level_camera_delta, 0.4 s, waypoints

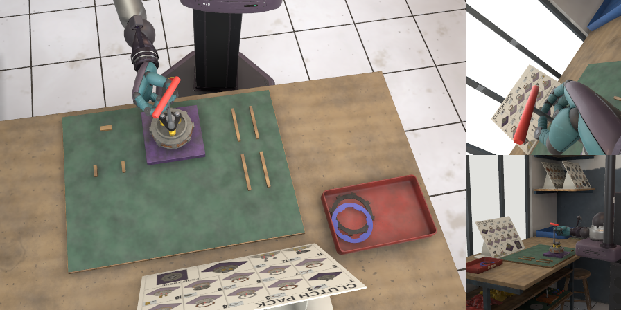R -98 924 547, 78 -2 -63, -63 3 -78, 0, tips 18 35 106, 19 54 108, 6 45 62, -10 43 56, -22 42 51. Base. Camera 1949, 4 90 42, 100 -4 0

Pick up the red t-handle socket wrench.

R500500500500500500516t499486499i498518498m500499505r500498504l501499500 B500500500
